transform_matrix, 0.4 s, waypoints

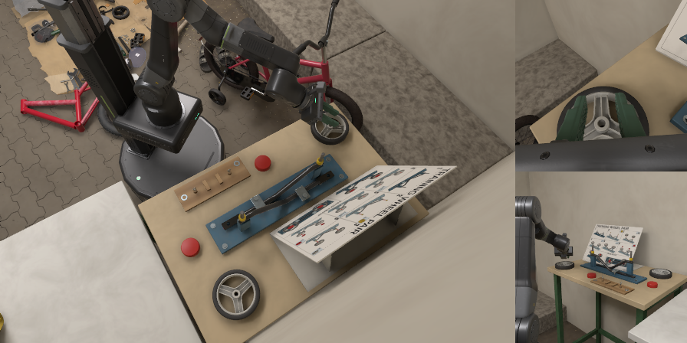R 721 37 73, 81 21 -55, 25 -97 0, 32. Camera 688 -628 964, -13 40 -91, 93 36 3
matrix: 0.536 0.247 0.807 0.721 0.132 -0.969 0.209 0.037 0.834 -0.005 -0.552 0.073; gripper: 0.032

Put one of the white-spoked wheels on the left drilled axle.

matrix: 0.527 0.224 0.820 0.743 0.123 -0.975 0.187 0.046 0.841 0.002 -0.541 0.027
